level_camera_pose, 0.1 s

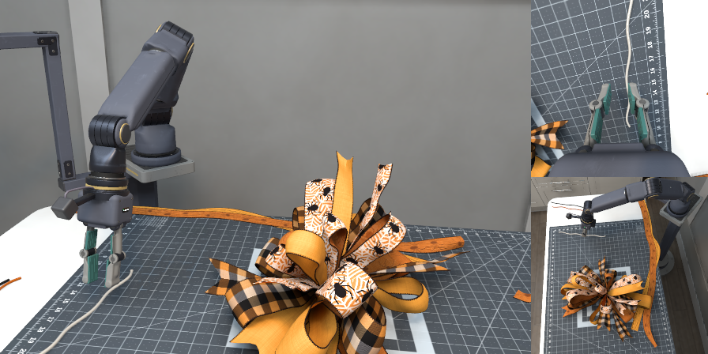R -256 413 671, -7 97 -25, -96 0 29, 28. Camera 481, 1 34 94, 100 -2 0
R436603418493597475404500529028

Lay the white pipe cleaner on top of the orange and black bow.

R435605417492596475405501530028
